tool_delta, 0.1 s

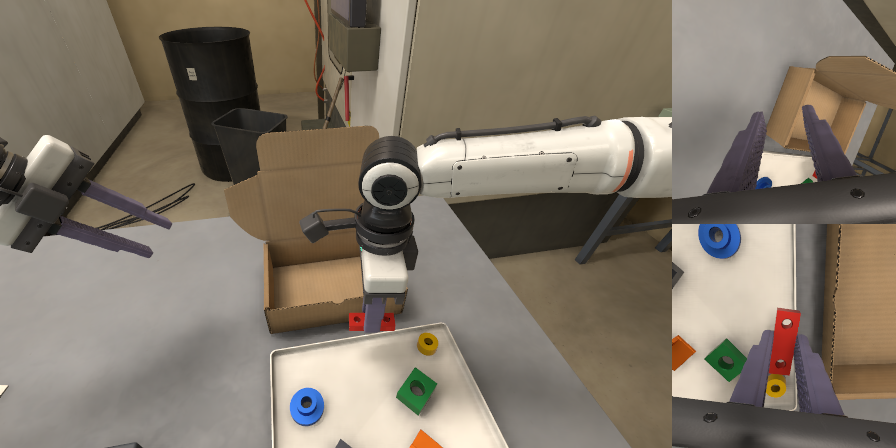R 55 433 293, 0 100 0, 0 0 100, 23. L -281 328 364, 51 79 34, 54 -60 59, 40. Base. Head -10 40. Camera 535, 0 64 77, 100 0 0

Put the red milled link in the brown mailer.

R527551486500500492477 L500500500 E500500
